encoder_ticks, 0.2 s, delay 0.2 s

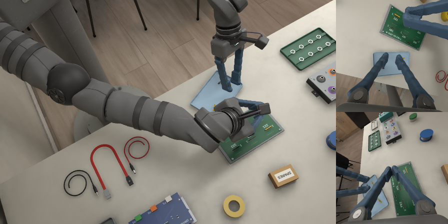R joints 62 -6 -29 31 -132 76 -70, 739 105 94, 20 77 -61, 87 -42 -25, 1. L joints 67 38 -74 93 -139 86 22, 627 144 77, 30 -21 -93, -14 -98 17, 23. Camera 811 -296 811, -34 31 -89, 78 61 -9
2754,1979,1721,2402,545,2911,1256,1,2814,2479,1203,3112,462,3022,2301,23

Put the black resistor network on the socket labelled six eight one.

2725,1948,1700,2385,532,2799,1183,0,2855,2424,1141,3005,484,3171,2327,23
